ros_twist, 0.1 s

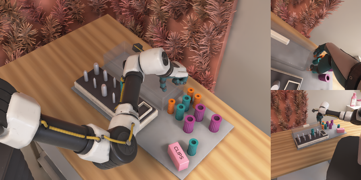R 452 -576 940, -1 1 -100, 69 -72 -1, 40, tips 15 20 124, 24 75 125, 6 75 125, -10 41 65, -22 39 60. Base. Camera -393 -491 1875, 66 3 -75, 5 -100 1

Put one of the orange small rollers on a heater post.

twist: {linear: {x: -0.012, y: -0.218, z: -0.038}, angular: {x: 0.04, y: 0.00, z: 0.55}}
gripper: {position: 0.040}
thumb: {thumb_x: 0.000, thumb_y: 0.000, thumb_z: 0.000}
index: {index_x: 0.000, index_y: 0.000, index_z: 0.000}
middle: {middle_x: 0.000, middle_y: 0.000, middle_z: 0.000}
ring: {ring_x: 0.000, ring_y: 0.000, ring_z: 0.000}
little: {little_x: 0.000, little_y: 0.000, little_z: 0.000}
cmd_vel: {linear: {x: 0.000, y: 0.000}, angular: {z: 0.00}}
